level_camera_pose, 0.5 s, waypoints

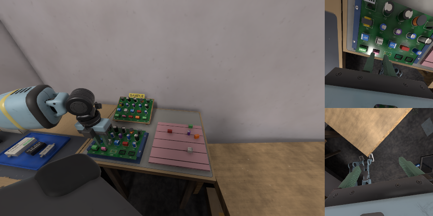R 424 253 -95, 0 100 0, 85 0 -53, 110. L -261 398 296, 0 100 0, 100 0 -9, 25. Base. Head 32 36. Camera 472, 0 59 81, 100 0 0
R606563226500600500585500447110 L435599324500600500600500491025 B500500500 E500500

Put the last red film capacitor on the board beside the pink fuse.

L461598334501600501591499542025 E499500
